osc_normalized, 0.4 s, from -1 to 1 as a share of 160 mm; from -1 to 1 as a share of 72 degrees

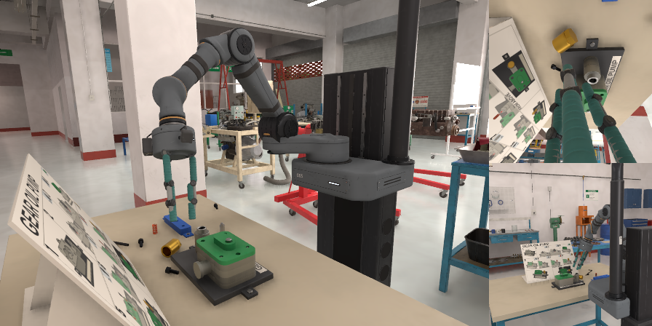R 579 11 903, 14 35 -93, -76 -57 -33, 39. Base. Camera 816 610 1139, -56 -80 -19, -81 58 -3

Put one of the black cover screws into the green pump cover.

[0.187, -0.548, -0.125, 0.121, -0.178, 0.330, 0.39, 0.000, 0.000, 0.000]
